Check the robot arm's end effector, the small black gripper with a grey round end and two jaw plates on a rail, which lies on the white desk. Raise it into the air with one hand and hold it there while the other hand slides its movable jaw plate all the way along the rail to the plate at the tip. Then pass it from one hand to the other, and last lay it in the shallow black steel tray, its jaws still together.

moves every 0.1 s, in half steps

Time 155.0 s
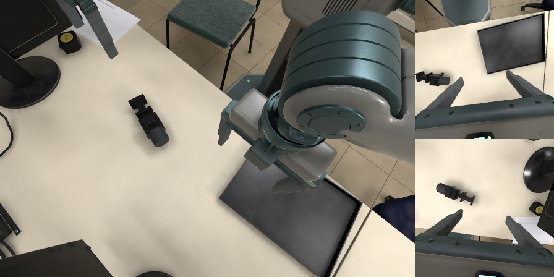C570 R434600351500600500426500567128e445544435 L526598273500600500574500433128e609542254

R502498500 L502498500500500500496
L489506506504494501500
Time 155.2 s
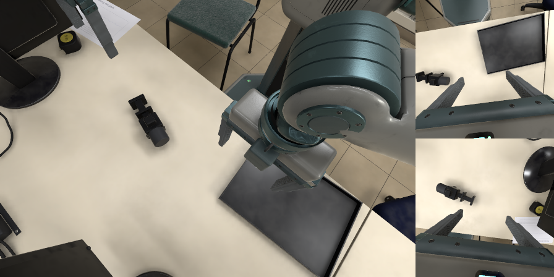C570 R434600351500600500426500567128e445544435 L526598273500600500574500433124e609542254

L469518517508488499496
L442532528514478499500
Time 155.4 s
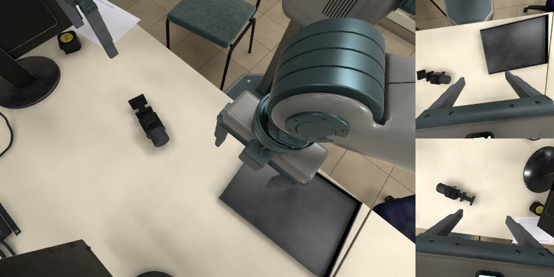C570 R434600351500600500426500567128e445544435 L523600274500600503577502436120e607543254

L424544539521470498497
L413550543523464498500
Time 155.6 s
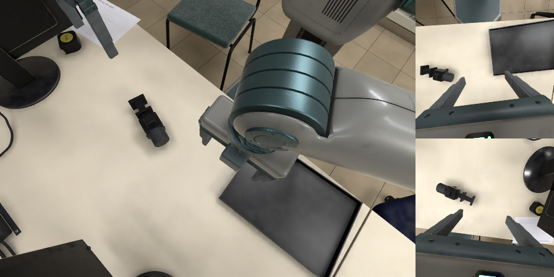C570 R434600351500600500426500567128e445544435 L516604277501600509582504443117e601545256

L410552547525462498496
L412550547524460500500
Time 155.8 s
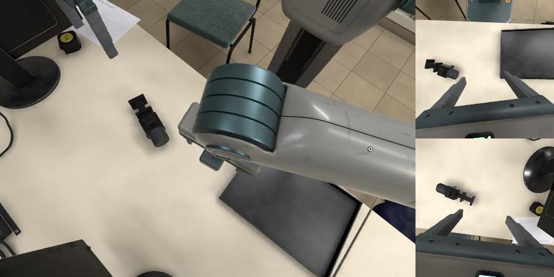C570 R434600351500600500426500567128e445544435 L508609281501599517588507454113e594549258

L414548545526460501496
L419546542526460501500
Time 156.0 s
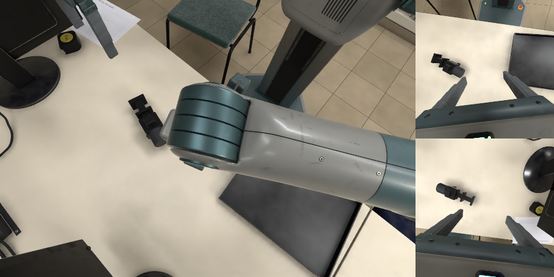C570 R434600351500600500426500567128e445544435 L501613285498597524593510465109e588553260

L423546541526460501496
L427544542524460500500
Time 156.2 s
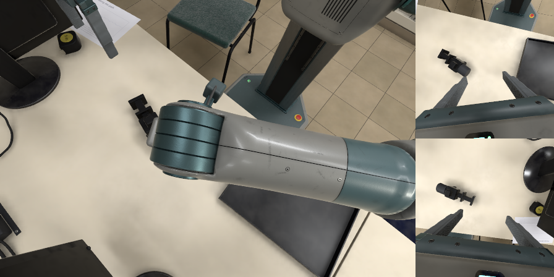C570 R434600351500600500426500567128e445544435 L494617289496595531597512477105e583558263

L432542540524460500496
L436538539525460498500
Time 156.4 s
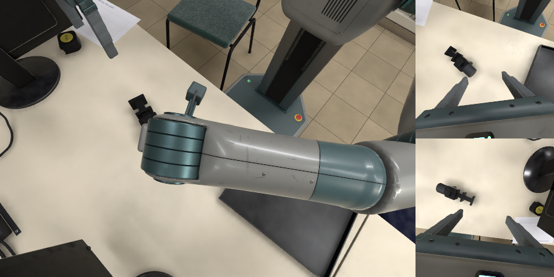C570 R434600351500600500426500567128e445544435 L488621292492593537599513490101e580562265

L440538538527460499497e465542522
L443536536526460501500e474542518
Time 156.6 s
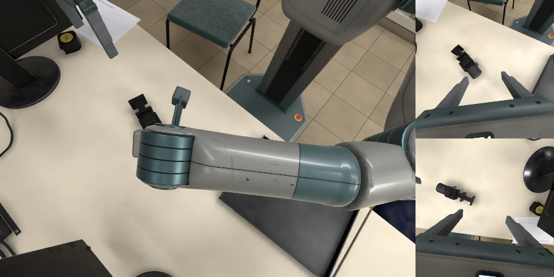C570 R434600351500600500426500567128e445544435 L483624295489589543599512502098e577565267

L447536533526460501496e481548515
R504496501 L451534534526460501500
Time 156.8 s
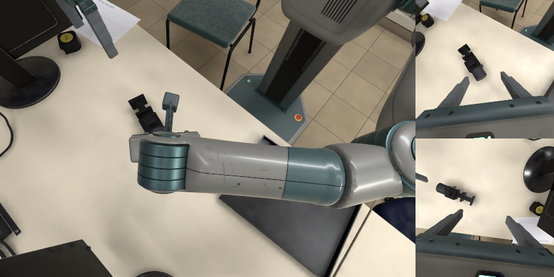C570 R434600351500600500426500567128e445544435 L478627298483586548598511515094e575569268

L457532533527460499496
L462530530525460498500
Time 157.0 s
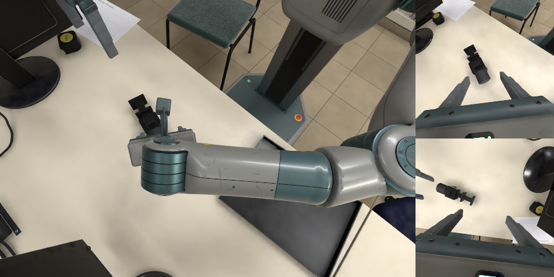C570 R434600351500600500426500567128e445544435 L474630301478582553596509527090e575573269

L464526530525460498496
L468524529526460501500
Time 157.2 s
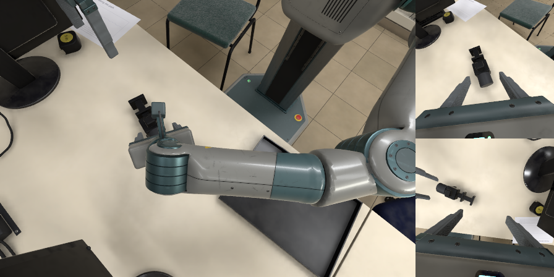C570 R434600351500600500426500567128e445544435 L471632303474580555593506536086e575577269

L473524528526460501500
L482518519520468500500
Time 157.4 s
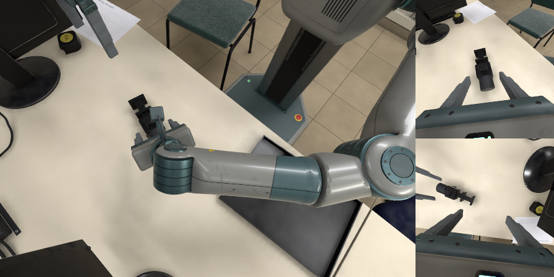C570 R434600351500600500426500567128e445544435 L468635306466574558587502550086e577581268

L492510513512482500500
hold
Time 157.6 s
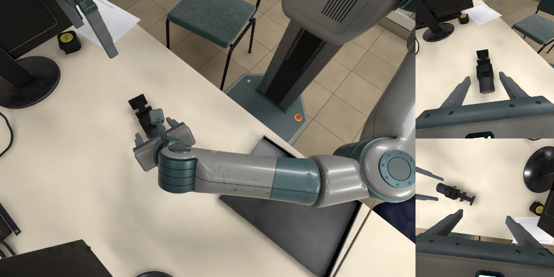C570 R434600351500600500426500567128e445544435 L467636307463572558584500554086e578583268

hold
hold
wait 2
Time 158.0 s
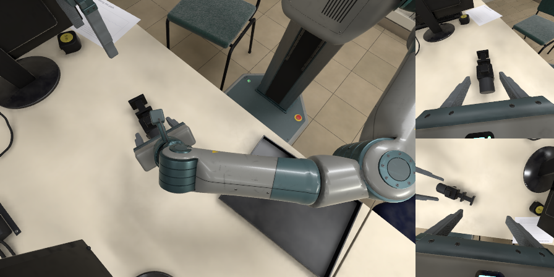C570 R434600351500600500426500567128e445544435 L467636307463572558584500554086e578584268

hold
L506496501
hold
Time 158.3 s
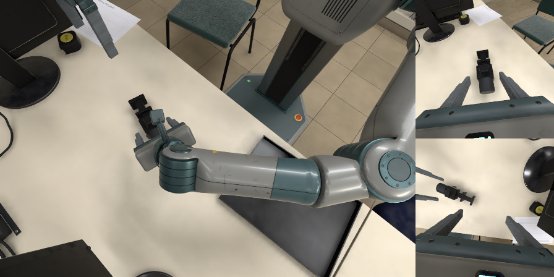C570 R434600351500600500426500567128e445544435 L468636307463572558584500554086e578584268

hold
hold
L502500500
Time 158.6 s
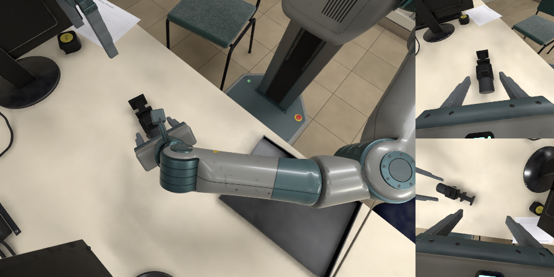C570 R434600351500600500426500567128e445544435 L468636307463572558584500554086e579584267

L497516508
L491534519
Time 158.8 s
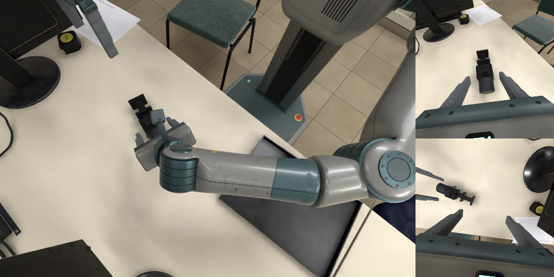C570 R434600351500600500426500567128e445544435 L467636307462572558584500554086e578584268

L485550528
L482552531
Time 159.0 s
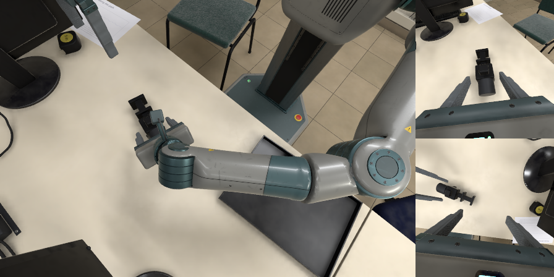C570 R434600351500600500426500567128e445544435 L466642310463572558584500554086e577586269

L484548530
L485542526
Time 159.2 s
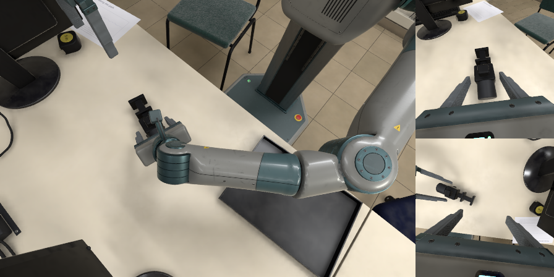C570 R434600351500600500426500567128e445544435 L464646312463572558584500554086e575589272

L487532524
L490526521
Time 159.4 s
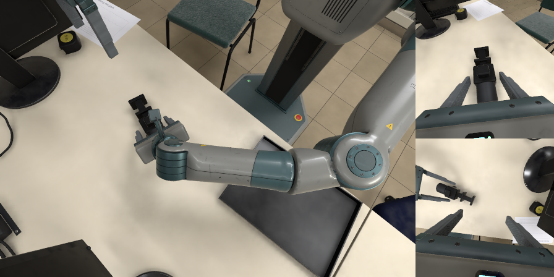C570 R434600351500600500426500567128e445544435 L463649314463572558584500554086e573591273

L496514513
L499506508
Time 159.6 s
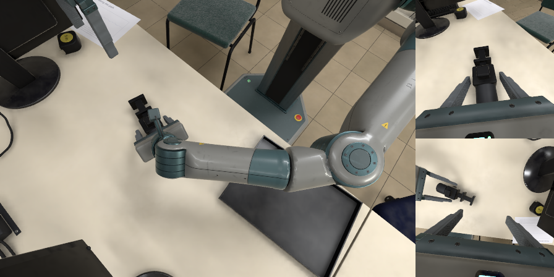C570 R434600351500600500426500567128e445544435 L462651315463572558584500554086e572592274

L502500502502500500500
hold
